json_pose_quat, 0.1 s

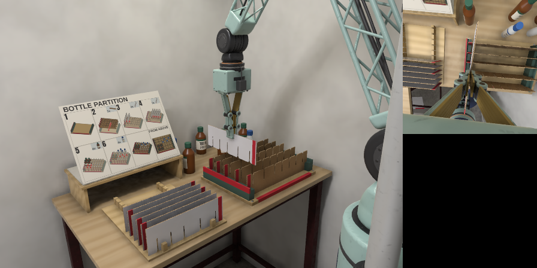R 638 -37 245, 0 2 -100, -5 -100 -2, 1. Camera -199 757 620, 75 -58 -31, -62 -78 -4
{"arm": {"position": [0.638, -0.037, 0.245], "rotation": [0.008, -1.000, 0.025, 0.001], "gripper": 0.001}}

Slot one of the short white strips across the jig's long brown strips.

{"arm": {"position": [0.638, -0.047, 0.225], "rotation": [-0.001, -1.000, 0.003, 0.002], "gripper": 0.000}}
